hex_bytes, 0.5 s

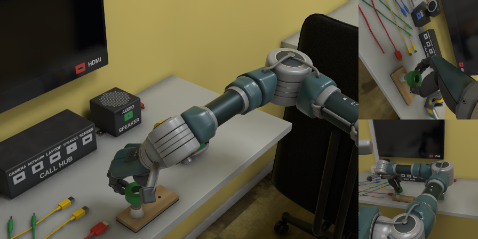R -89 693 810, 11 93 35, -95 0 31, 44, tips 15 15 124, 24 74 126, 6 74 125, -10 43 55, -22 42 50. Base. Camera 773, 0 54 84, 100 0 0

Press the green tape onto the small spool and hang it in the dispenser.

8AF80D91E7F481B802B3D800800800800800800800800800800800800800800800800800800
